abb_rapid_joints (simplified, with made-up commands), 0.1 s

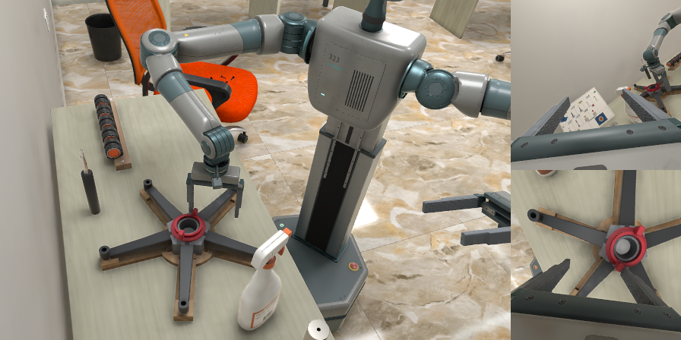R joints 92 35 -108 109 -95 74 44, 563 -154 100, 1 0 -100, 51 -86 0, 123. L joints 28 103 -34 115 17 30 -128, 562 405 466, 68 -73 -7, -69 -60 -41, 128. Torso joints 830. Base. Camera 1264 358 1092, -64 -35 -68, -56 82 9
T_ROB_R: MoveAbsJ [91.6,34.5,-107.5,108.8,-94.7,73.8,44.4], v10, fine, tool0;
T_ROB_R: g_MoveTo 123.4;
T_ROB_L: MoveAbsJ [28.3,103.2,-34.5,114.9,17.5,30.3,-127.5], v10, fine, tool0;
T_ROB_L: g_MoveTo 128.0;
Set_torso [829.9];
Set_base [0.0,0.0,0.0];

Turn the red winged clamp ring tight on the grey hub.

T_ROB_R: MoveAbsJ [91.4,27.9,-107.3,108.1,-94.6,73.8,37.9], v300, fine, tool0;
T_ROB_R: g_MoveTo 123.2;
T_ROB_L: MoveAbsJ [28.2,103.1,-34.5,114.8,17.4,30.3,-127.6], v10, fine, tool0;
Set_base [0.0,0.1,0.0];
